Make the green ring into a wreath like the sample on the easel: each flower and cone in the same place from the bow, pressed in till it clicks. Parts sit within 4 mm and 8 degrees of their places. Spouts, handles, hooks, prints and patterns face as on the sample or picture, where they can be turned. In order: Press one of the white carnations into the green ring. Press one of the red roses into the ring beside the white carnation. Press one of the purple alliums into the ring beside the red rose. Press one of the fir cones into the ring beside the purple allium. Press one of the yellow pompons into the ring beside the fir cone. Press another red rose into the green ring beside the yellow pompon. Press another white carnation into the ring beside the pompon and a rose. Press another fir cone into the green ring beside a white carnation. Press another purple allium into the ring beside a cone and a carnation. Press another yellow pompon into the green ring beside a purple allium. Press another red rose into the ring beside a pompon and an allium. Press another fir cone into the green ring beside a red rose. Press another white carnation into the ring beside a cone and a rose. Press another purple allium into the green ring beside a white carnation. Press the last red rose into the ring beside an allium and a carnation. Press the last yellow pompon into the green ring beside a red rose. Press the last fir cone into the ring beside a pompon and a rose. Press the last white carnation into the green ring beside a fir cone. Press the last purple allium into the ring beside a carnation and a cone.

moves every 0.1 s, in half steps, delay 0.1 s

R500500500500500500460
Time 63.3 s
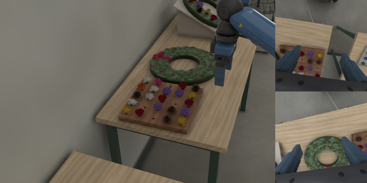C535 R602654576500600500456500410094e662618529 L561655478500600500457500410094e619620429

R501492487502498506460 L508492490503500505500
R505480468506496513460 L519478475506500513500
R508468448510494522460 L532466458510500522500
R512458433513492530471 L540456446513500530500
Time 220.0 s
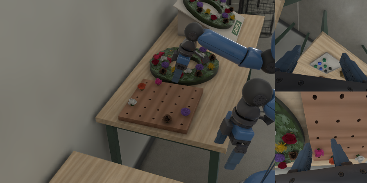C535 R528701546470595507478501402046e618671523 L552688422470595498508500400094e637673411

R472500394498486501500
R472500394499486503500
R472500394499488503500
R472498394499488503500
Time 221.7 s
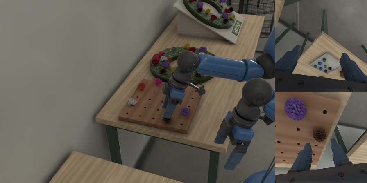C535 R514706495466594500501500400046e610668511 L552688422470595498508500400094e637673411

R500532500
R500516500
hold
hold
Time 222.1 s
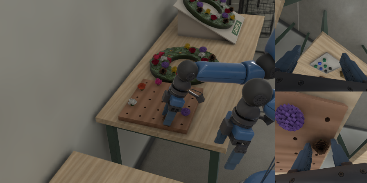C535 R514713495466594500501500400046e611669511 L552688422470595498508500400094e637673411

R500500500500500500479
hold
hold
hold
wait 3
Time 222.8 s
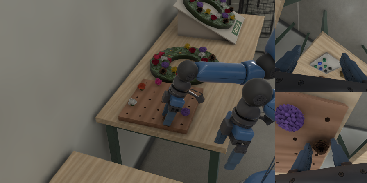C535 R513713495466594500501500400039e611669511 L552688422470595498508500400094e637673411

hold
R503494501
R501470502
R502446506
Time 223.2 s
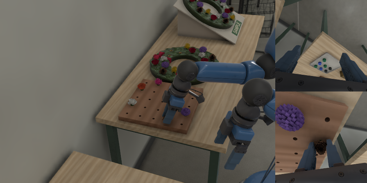C535 R514713495466594500500500400027e611669511 L552688422470595498508500400094e637673411

R507436533
R515438567
R519460592
R521484606
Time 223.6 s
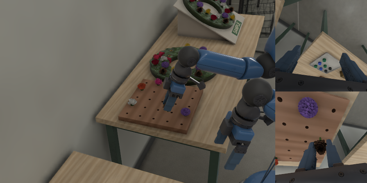C535 R515700502466594500501500400027e611669513 L552688422470595498508500400094e637673411

R521496610
R523500609
R523500609
R522500607
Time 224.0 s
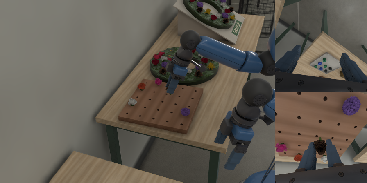C535 R520698526466594499501500400027e615670519 L552688422470595498508500400094e637673411

R522500607
R523500609
R523500609
R523500609
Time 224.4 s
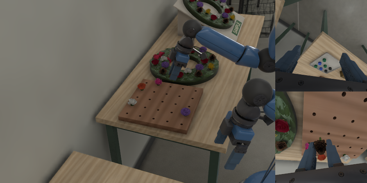C535 R525698550466594499501500400027e616670525 L552688422470595498508500400094e637673411

R523498609
R522498607
R520498608
R522500607
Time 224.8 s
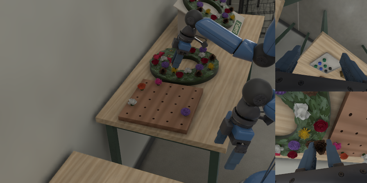C535 R530698574466594499501500400027e614668533 L552688422470595498508500400094e637673411

R523500609
R523500609
R523498609
R522498607
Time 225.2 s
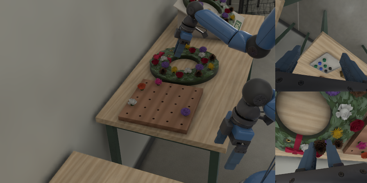C535 R535698598466594499501499400027e610664545 L552688422470595498508500400094e637673411

R522500607
R523504605
R518512583
R513518556
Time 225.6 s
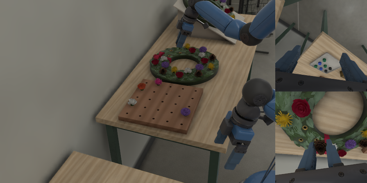C535 R540699622466594499501499400027e607657559 L552688422470595498508500400094e637673411

R506514527
hold
hold
hold
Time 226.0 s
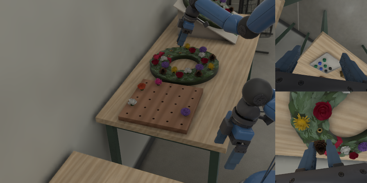C535 R542702630466594499501500400027e607653564 L552688422470595498508500400094e637673411

hold
hold
R500522500
R500544500500498500490
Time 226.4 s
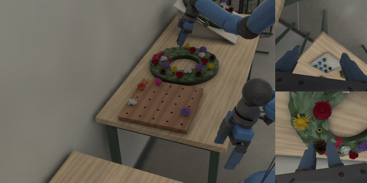C535 R541702629466594500500500400027e607653564 L552688422470595498508500400094e637673411

R500546500500498500490
R500534500500500500490
R502522499
R500514500
